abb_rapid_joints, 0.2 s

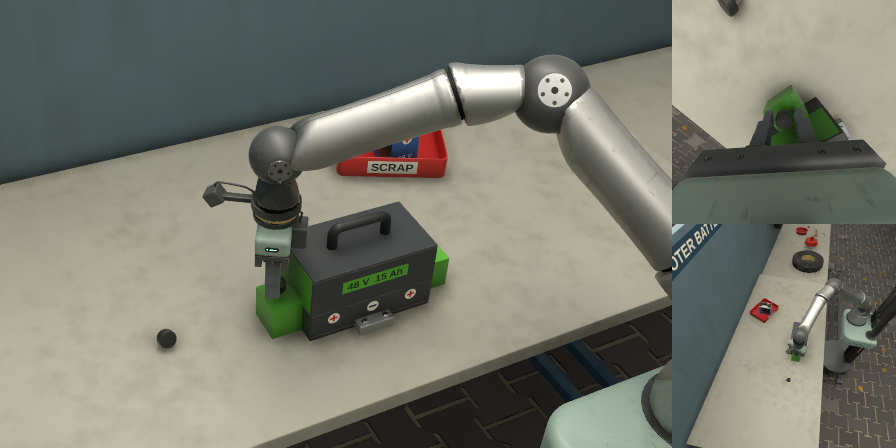R joints -19 53 48 76 -40 69 9, 471 449 925, 0 0 -100, 87 -49 0, 30. Torso joints 495. Camera -519 916 1918, 68 -39 -63, -45 -89 6
MoveAbsJ [-19.2,53.2,48.4,75.6,-40.0,68.5,9.5], vmax, fine, tool0;
g_MoveTo 30.3;
Set_torso [494.6];

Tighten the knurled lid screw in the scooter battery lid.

MoveAbsJ [-17.0,55.6,54.1,75.7,-45.0,70.8,-16.6], vmax, fine, tool0;
g_MoveTo 39.3;
